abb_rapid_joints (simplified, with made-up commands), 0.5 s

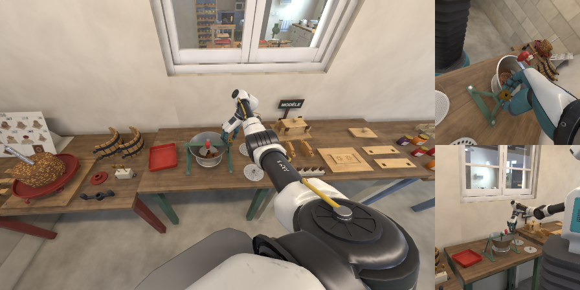R joints 57 26 38 51 -108 -101, 533 -381 188, 0 1 -100, 1 100 1, 22, tips 16 28 124, 24 65 126, 6 65 125, -10 42 56, -22 42 51. Torso joints 456. Base. Head -29 47. Camera 62 -41 760, 60 -33 -73, -48 -87 0
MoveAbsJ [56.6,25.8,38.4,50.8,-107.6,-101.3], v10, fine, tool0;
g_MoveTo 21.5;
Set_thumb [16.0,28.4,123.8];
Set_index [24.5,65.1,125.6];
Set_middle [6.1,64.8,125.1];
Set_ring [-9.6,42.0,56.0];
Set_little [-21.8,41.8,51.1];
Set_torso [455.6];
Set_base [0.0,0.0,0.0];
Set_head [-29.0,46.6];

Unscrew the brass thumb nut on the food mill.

MoveAbsJ [49.4,28.0,50.7,56.4,-105.2,-89.4], v100, fine, tool0;
g_MoveTo 30.4;
Set_thumb [15.9,23.1,124.0];
Set_index [24.6,70.8,125.8];
Set_middle [6.1,70.5,125.5];
Set_ring [-9.7,41.2,56.0];
Set_little [-21.5,41.8,51.0];
Set_base [0.1,0.0,0.0];
